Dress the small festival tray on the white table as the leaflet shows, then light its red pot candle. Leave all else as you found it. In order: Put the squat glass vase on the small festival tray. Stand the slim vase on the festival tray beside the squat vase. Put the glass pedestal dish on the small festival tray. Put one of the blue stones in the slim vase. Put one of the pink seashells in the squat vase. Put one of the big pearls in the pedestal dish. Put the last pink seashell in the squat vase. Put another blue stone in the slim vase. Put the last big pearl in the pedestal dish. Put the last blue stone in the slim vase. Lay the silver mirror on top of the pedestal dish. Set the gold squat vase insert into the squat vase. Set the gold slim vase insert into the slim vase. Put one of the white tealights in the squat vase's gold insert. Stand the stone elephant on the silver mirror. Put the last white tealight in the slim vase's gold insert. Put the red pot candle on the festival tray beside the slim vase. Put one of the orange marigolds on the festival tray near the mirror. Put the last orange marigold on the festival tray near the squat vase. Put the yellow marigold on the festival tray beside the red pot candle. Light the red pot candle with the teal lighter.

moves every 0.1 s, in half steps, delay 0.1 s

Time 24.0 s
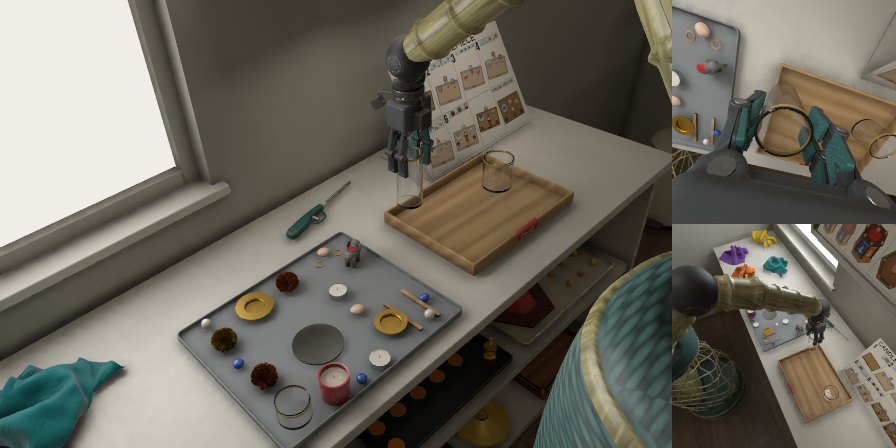C538 R531677530500600500575500567056e597548458

R579522565500502500500
R577522563
R577526561
R572530557
R562530549
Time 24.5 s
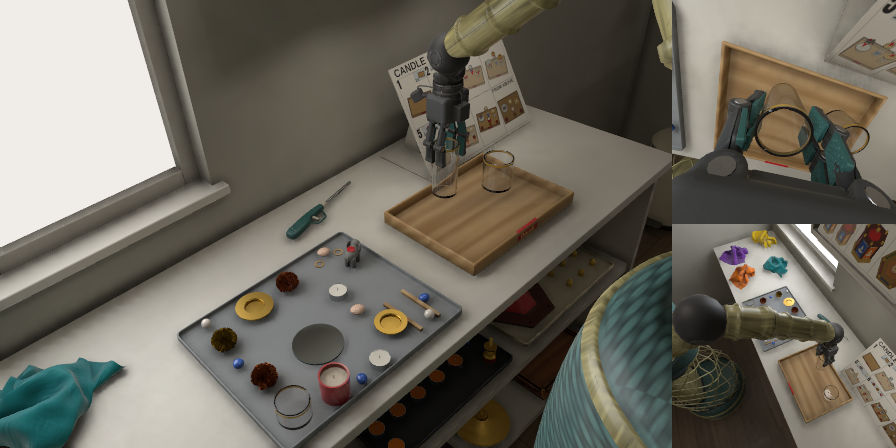C538 R553685547500600499575501566056e609556468

R541524534
R523518517
R508506506
hold
R500496498
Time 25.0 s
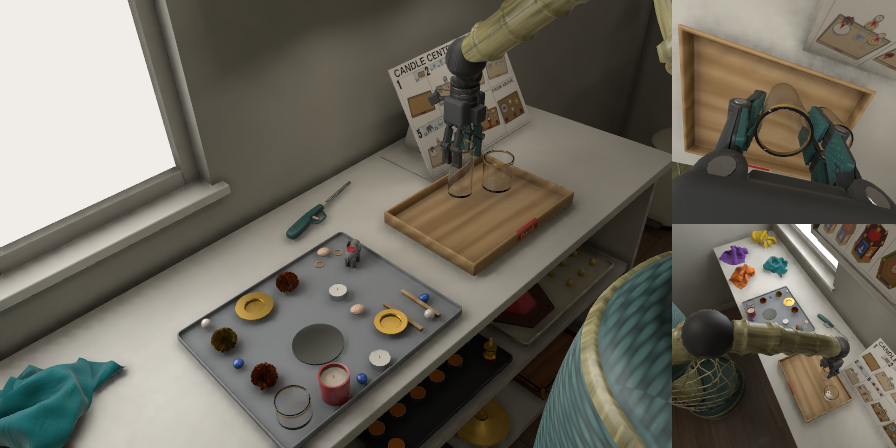C538 R559689553500600500575500566056e611560471

hold
R500500498
R504508498
R508516496
R506516498
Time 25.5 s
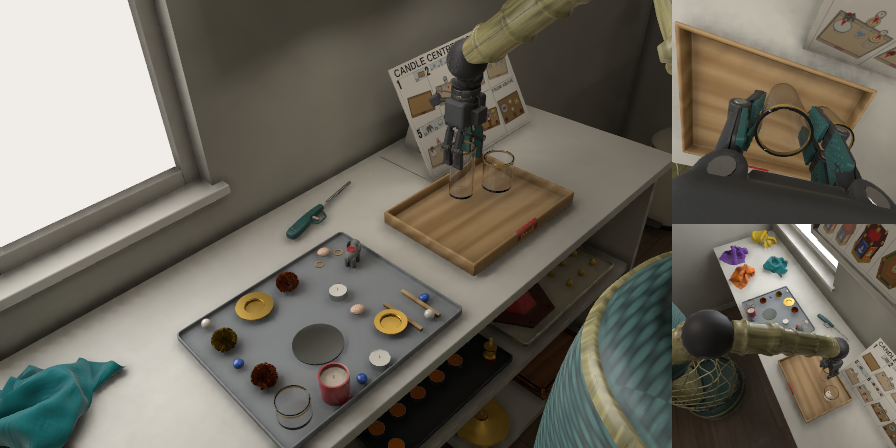C538 R560692552500600500575500566056e612560472

R502514498500500500515
R500506498500500500512
hold
hold
hold
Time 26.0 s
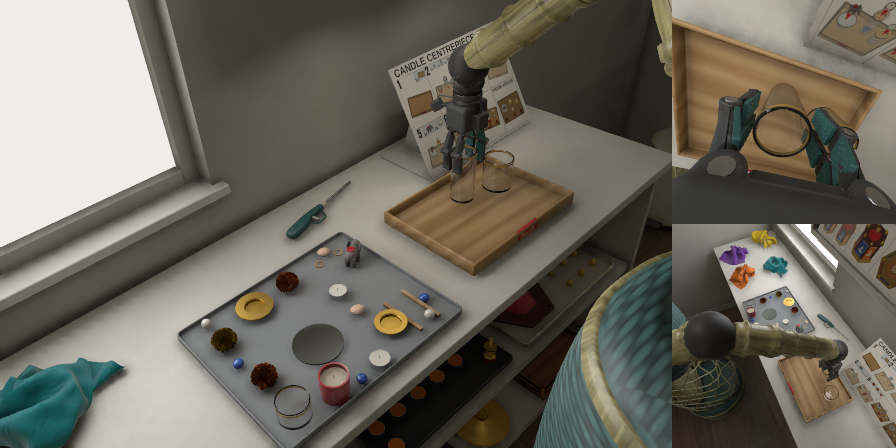C538 R561694552500600500575500566069e611561472

hold
R500482498e510494496
R500462498e514484489
R500444498e513476481
R496440496e509472478
R487458479500498498500e501474480
